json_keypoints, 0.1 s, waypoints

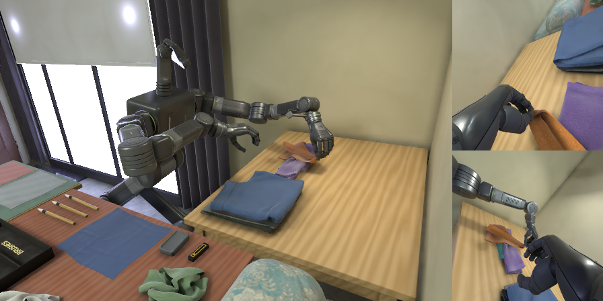R 451 -8 937, 33 34 -88, 62 63 47, 36, tips 15 21 124, 21 72 125, 4 73 125, -12 73 121, -27 76 109. L 691 156 855, 4 -6 -100, -69 72 -7, 0, tips 19 -46 121, 22 -59 126, 5 -52 124, -12 -50 122, -28 -52 109. Base. Camera 916 -1047 1413, -44 81 -40, 89 45 -7
{"right": {"points": [410.9, -48.5, 1042.6, 433.3, -25.8, 923.5, 468.3, 9.5, 950.2], "thumb": [15.3, 21.3, 124.1], "index": [20.9, 72.4, 125.3], "middle": [3.9, 72.8, 124.9], "ring": [-12.3, 73.1, 121.4], "little": [-27.1, 75.5, 108.7]}, "left": {"points": [685.6, 163.0, 974.3, 683.8, 163.6, 853.9, 697.5, 149.1, 855.3], "thumb": [18.5, -46.4, 121.4], "index": [21.8, -58.8, 126.3], "middle": [5.2, -52.5, 123.7], "ring": [-12.4, -49.8, 121.9], "little": [-27.9, -51.8, 108.7]}, "base": [0.0, 0.0, 0.000]}

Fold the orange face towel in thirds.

{"right": {"points": [411.3, -47.8, 1042.7, 433.7, -25.2, 923.6, 468.7, 10.2, 950.3], "thumb": [15.4, 21.1, 124.1], "index": [21.4, 72.4, 125.3], "middle": [3.9, 73.5, 125.0], "ring": [-12.3, 73.4, 121.5], "little": [-27.1, 75.3, 108.7]}, "left": {"points": [695.9, 162.5, 962.0, 695.9, 162.1, 841.6, 709.0, 147.1, 843.3], "thumb": [21.2, -78.5, 100.4], "index": [19.2, -32.0, 113.7], "middle": [4.8, -44.3, 119.0], "ring": [-12.4, -49.7, 121.9]}, "base": [0.4, -0.1, 0.001]}
